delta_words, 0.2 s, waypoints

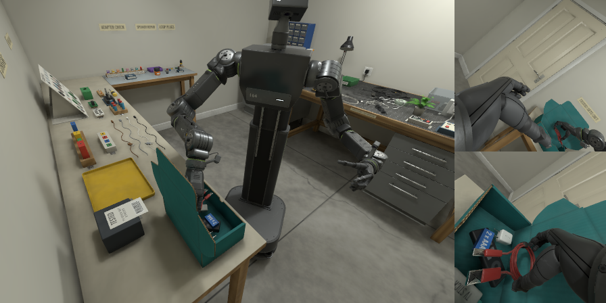R -91 515 444, -30 94 -12, 25 -5 -97, 65, tips 12 -2 105, 20 75 105, 5 76 105, -8 36 47, -18 35 43. L 426 435 539, -99 -11 -6, -5 -4 100, 81, tips 13 10 103, 18 -89 104, 3 -89 105, -11 -90 102, -24 -88 86. Base. Camera 627, 3 57 82, 100 -4 0

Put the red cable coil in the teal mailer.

R down 24 away 1 close 15t500512501i500494500m500494499r500500500l500500500 L right 0 tipaway 0 B500500500
